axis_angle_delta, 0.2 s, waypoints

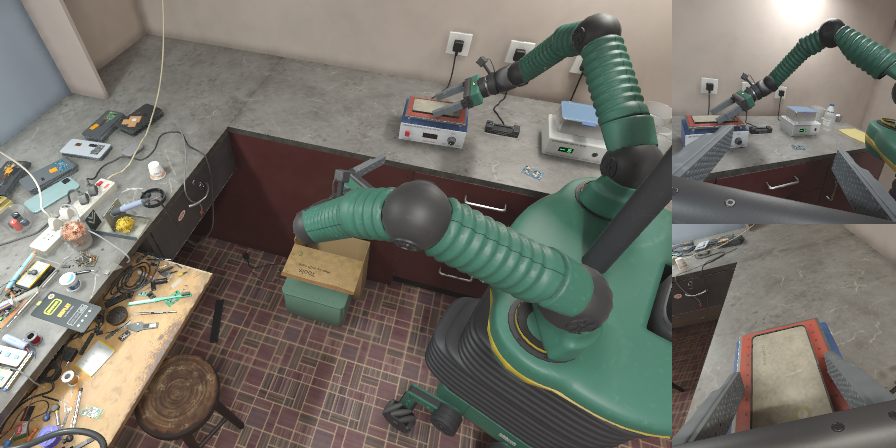R 614 -468 218, 76 33 -55, 40 -92 0, 90. L 469 48 362, -20 -98 -7, -98 20 -5, 110. Base. Camera 163 691 1015, 39 -51 -77, -79 -61 1

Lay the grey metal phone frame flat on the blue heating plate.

right position: -0.3 -0.1 1.0; rotation: -0.85 0.53 0.00 0.5; gripper: 10.0
left position: 0.0 0.0 0.0; rotation: -0.94 -0.32 0.12 0.1
base: 0.0 0.0 0.0
